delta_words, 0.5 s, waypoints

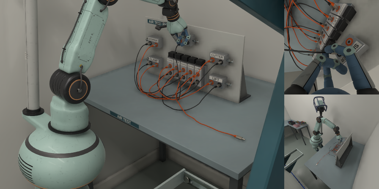R 177 519 1661, 31 90 30, 65 -43 63, 25, tips 0 28 99, 8 -15 134, -7 -14 135. Base. Camera 778, -2 43 90, 100 4 0

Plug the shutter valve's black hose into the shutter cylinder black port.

R right 14 down 3 away 12 tipaway 0 close 11t500500500i491510500m510512501 B500500500
